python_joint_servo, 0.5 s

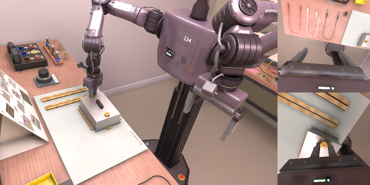R joints 104 62 -126 117 -66 -5 -152, 395 -280 94, 0 0 -100, -91 -41 0, 25. L joints -12 141 24 102 -82 49 122, 432 341 429, 0 0 -100, 0 -100 0, 110. Torso joints 789. Base. Camera 870 486 789, -59 -55 -59, -74 65 14
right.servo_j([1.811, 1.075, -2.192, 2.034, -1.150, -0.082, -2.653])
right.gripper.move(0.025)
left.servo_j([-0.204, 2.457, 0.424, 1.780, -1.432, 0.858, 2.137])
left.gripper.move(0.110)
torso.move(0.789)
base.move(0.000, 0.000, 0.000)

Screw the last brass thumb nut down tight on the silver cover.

right.servo_j([1.745, 1.088, -2.114, 2.027, -1.187, -0.100, -1.786])
right.gripper.move(0.000)
left.servo_j([-0.204, 2.456, 0.424, 1.781, -1.431, 0.857, 2.138])
